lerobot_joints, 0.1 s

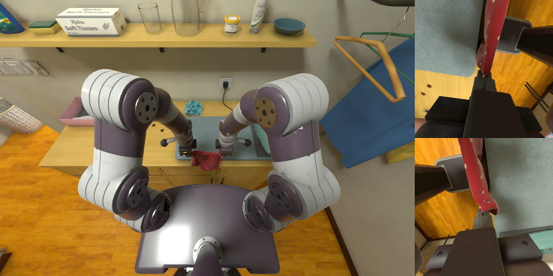R joints -23 7 28 121 -1 24 -67, 320 -83 1052, 0 -1 -100, 100 1 0, 2. L joints -20 9 22 126 1 23 -71, 318 94 1053, 0 0 -100, -100 0 0, 6. Torso joints 816. Base. Head 0 57. Camera 11 0 1679, 54 0 -84, 0 -100 0
{"right_j1.pos": -22.7, "right_j2.pos": 6.6, "right_j3.pos": 28.0, "right_j4.pos": 121.2, "right_j5.pos": -1.2, "right_j6.pos": 24.1, "right_j7.pos": -66.8, "right_grip.pos": 2, "left_j1.pos": -20.0, "left_j2.pos": 9.3, "left_j3.pos": 22.2, "left_j4.pos": 125.8, "left_j5.pos": 0.5, "left_j6.pos": 22.7, "left_j7.pos": -70.8, "left_grip.pos": 7, "t1.pos": 816.3, "forward.pos": 0.0, "left.pos": 0.0, "turn_left.pos": 0.0, "pan.pos": 0.1, "tilt.pos": 57.3}

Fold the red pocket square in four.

{"right_j1.pos": -21.1, "right_j2.pos": 10.8, "right_j3.pos": 28.4, "right_j4.pos": 117.3, "right_j5.pos": -1.5, "right_j6.pos": 23.1, "right_j7.pos": -68.1, "right_grip.pos": 2, "left_j1.pos": -18.7, "left_j2.pos": 13.5, "left_j3.pos": 22.7, "left_j4.pos": 121.8, "left_j5.pos": 0.5, "left_j6.pos": 21.8, "left_j7.pos": -71.9, "left_grip.pos": 4, "t1.pos": 816.3, "forward.pos": 0.0, "left.pos": 0.1, "turn_left.pos": 0.0, "pan.pos": 0.1, "tilt.pos": 57.3}
